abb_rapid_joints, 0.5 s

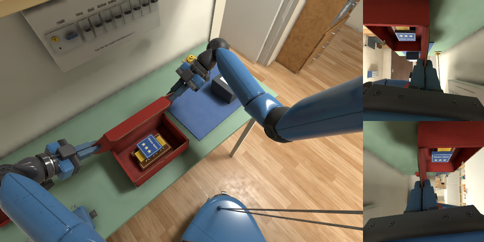R joints 24 13 85 57 -98 -99, 543 -223 182, 28 78 -56, -96 21 -19, 7. L joints 5 34 53 55 -96 -111, 609 78 183, -7 -82 -56, 96 -21 19, 7. Torso joints 831. Base. Camera 250 114 770, 30 -41 -86, -80 -60 1
T_ROB_R: MoveAbsJ [24.4,13.1,84.9,56.5,-98.0,-99.1], vmax, fine, tool0;
T_ROB_R: g_MoveTo 6.9;
T_ROB_L: MoveAbsJ [4.8,33.7,53.2,54.9,-96.3,-111.2], vmax, fine, tool0;
T_ROB_L: g_MoveTo 6.6;
Set_torso [830.8];
Set_base [0.0,0.0,0.0];

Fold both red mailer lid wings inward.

T_ROB_R: MoveAbsJ [24.9,6.3,92.4,57.5,-90.2,-93.0], vmax, fine, tool0;
T_ROB_R: g_MoveTo 4.4;
T_ROB_L: MoveAbsJ [5.6,25.0,66.3,57.6,-90.8,-102.7], vmax, fine, tool0;
T_ROB_L: g_MoveTo 4.4;
Set_base [-0.2,0.0,0.0];
